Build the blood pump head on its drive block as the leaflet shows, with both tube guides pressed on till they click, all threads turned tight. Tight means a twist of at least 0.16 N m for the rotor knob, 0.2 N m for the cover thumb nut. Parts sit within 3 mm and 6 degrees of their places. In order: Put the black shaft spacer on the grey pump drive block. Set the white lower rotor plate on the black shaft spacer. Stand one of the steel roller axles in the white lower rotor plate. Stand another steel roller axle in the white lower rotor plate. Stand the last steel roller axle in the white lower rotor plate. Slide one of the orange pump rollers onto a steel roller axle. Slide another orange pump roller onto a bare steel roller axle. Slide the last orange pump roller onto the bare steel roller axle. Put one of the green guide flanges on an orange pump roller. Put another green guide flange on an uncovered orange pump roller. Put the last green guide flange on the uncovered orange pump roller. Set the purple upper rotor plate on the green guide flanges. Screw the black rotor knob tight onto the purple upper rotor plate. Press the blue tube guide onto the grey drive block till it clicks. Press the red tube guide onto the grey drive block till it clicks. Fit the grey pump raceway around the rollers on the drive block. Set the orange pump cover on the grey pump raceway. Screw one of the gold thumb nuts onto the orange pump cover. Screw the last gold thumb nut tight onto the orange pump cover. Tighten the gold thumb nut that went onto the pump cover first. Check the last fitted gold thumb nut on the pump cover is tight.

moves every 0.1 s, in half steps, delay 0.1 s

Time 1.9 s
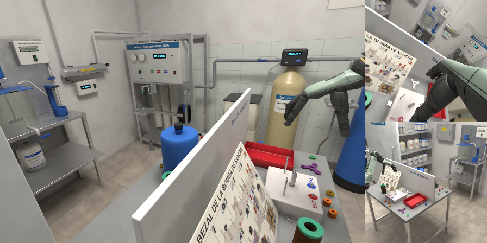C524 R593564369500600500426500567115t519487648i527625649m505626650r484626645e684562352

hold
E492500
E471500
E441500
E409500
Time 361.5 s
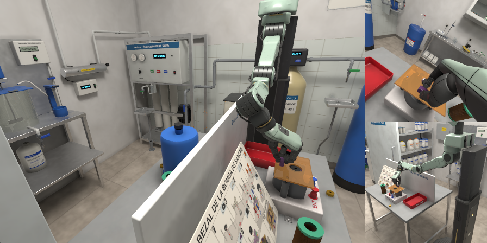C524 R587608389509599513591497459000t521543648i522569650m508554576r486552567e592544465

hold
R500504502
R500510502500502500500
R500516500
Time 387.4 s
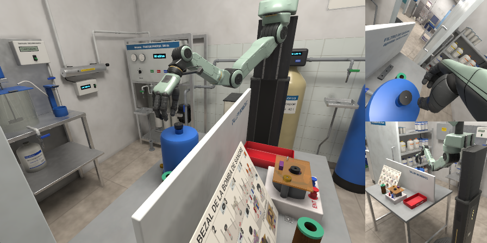C524 R478570424493600498443494418038t519527649i531584650m508584650r487549580e563548495

R446564553
R457578547500502498500
R470590540501502494500
R484592532503500494500
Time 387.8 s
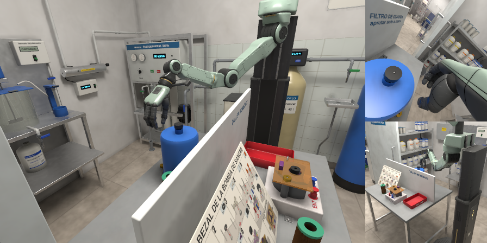C524 R467586436494600498440495420038t519527649i531584650m508584650r487549580e559549503

R493586527503500494500
R501578522501500494500
R502562514
R501546508
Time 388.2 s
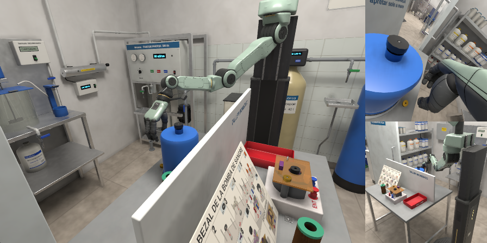C524 R465605442500600500440499420038t519527649i531584650m508584650r487549580e557549506

R502522502502500500500
R502506500
R500498498500500500500
hold
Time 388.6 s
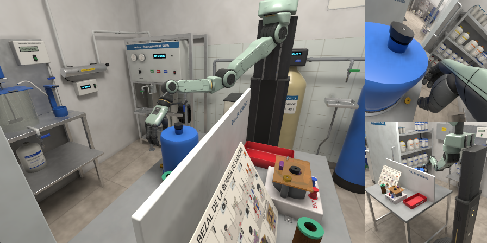C524 R466609442500600500440500420038t519527649i531584650m508584650r487549580e557550507

hold
hold
R502508500e502512500
R502520500e502524500
R500534500e500536500
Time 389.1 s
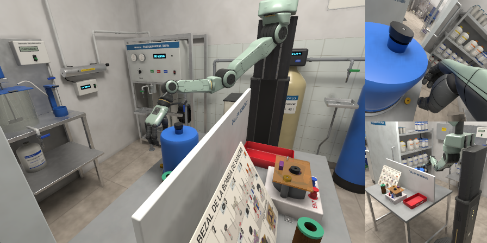C524 R466610442500600500440500420038t519527649i531584650m508584650r487549580e557550507

R498544500e500542500
R500554500e500544500
R500550500e500542500
R500546500e500542500
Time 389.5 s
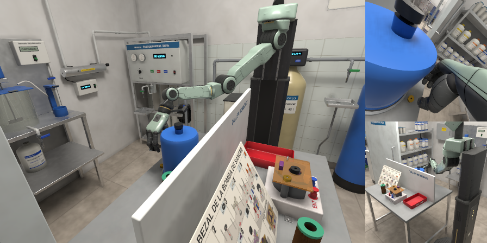C524 R466620442500600500440500420038t519527649i531584650m508584650r487549580e557559507

R500540500e500544500
R500542500e502544500
R500542500e500542500
R500540500e500542500
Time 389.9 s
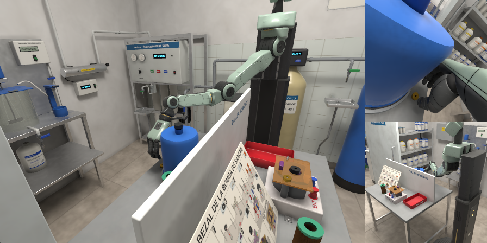C524 R466630442500600500440500420038t519527649i531584650m508584650r487549580e557569507

R500538500e500544500
R500532500e502544500
R500520500e502534500
Re502512500
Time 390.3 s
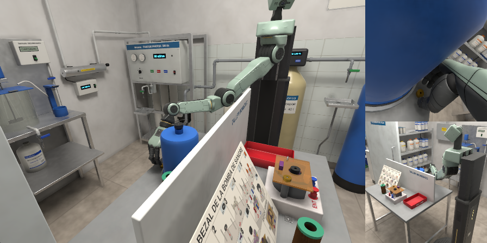C524 R465638442500600500440500420038t519527649i531584650m508584650r487549580e557578507

hold
hold
hold
hold
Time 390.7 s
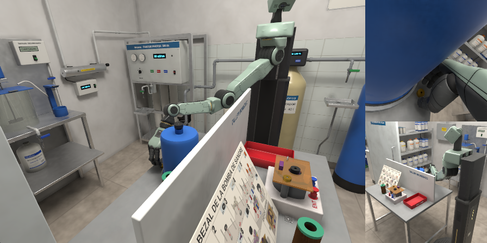C524 R465639442500600500440500420038t519527649i531584650m508584650r487549580e557580507

R500514500
R500526500
R500528498
R500526498
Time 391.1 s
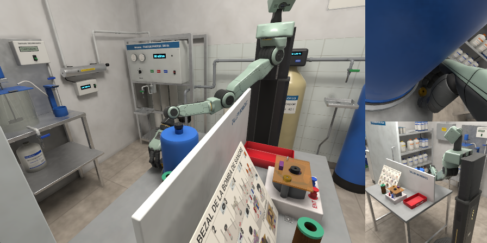C524 R465643442500600500440500420038t519527649i531584650m508584650r487549580e557579507

R500516500
hold
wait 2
Rt500503500i500497500m500496500
Rt500505500i500496500m500495500
